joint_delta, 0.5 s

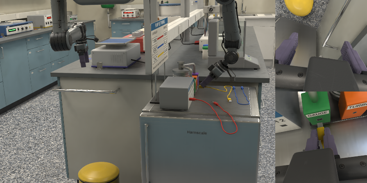R joints -13 74 -48 73 -31 43 -5, 169 -472 62, 9 68 -72, 99 -13 0, 15. L joints -23 -4 0 121 4 -94 89, 317 225 154, 8 -7 -99, 99 8 7, 94. Torso joints 670. Base. Camera -1777 -414 562, 95 15 -27, 14 -99 -3

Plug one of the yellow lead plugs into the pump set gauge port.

R485492512530518479519486 L500500502500500499498500
